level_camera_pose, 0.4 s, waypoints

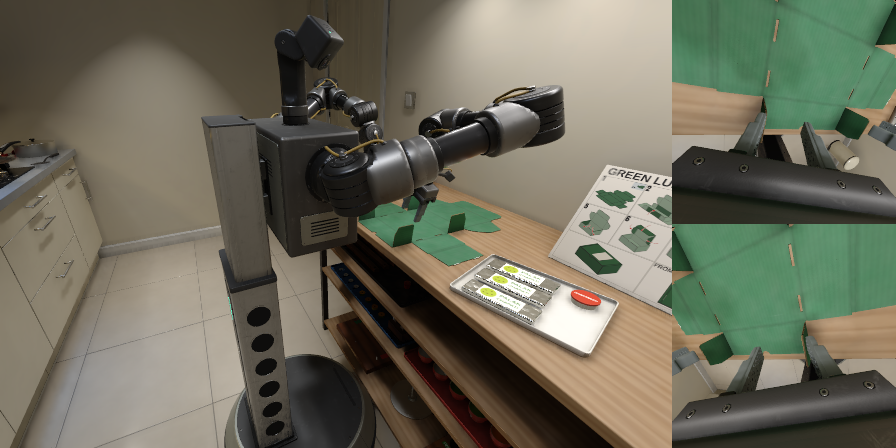R 235 390 936, -12 95 29, 39 31 -87, 60. L 148 389 1124, 13 95 -28, 39 -31 -86, 50. Base. Camera 499, -1 42 91, 100 1 0
R559597484488595529539531413060 L537597531513595472539469414050 B500500500

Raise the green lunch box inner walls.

R578598468490597522540524411060 L538598555510597478540476412060
